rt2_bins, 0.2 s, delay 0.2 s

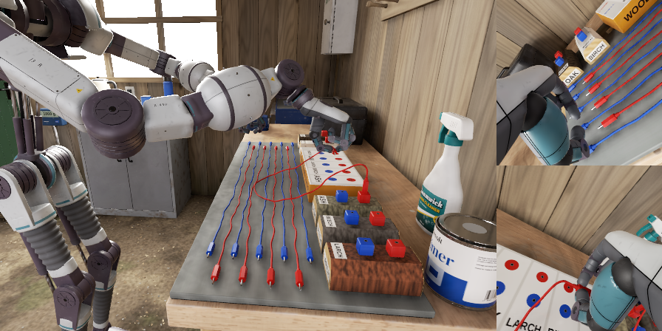R 913 -45 126, 14 -3 -99, 97 -17 15, 0, tips 23 46 133, 27 71 136, 8 56 78. L 640 390 77, 9 25 -96, -100 0 -9, 3, tips 24 -41 133, 27 -76 136, 8 -54 93. Base. Camera 741 -882 377, -9 94 -33, 100 9 0

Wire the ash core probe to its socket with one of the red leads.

0 125 119 132 149 113 112 255 129 132 126 129 125 125 128 128 128 128 128 128 128 128 128 248 128 128 128 128 128 128 128 128 128 128 128 128
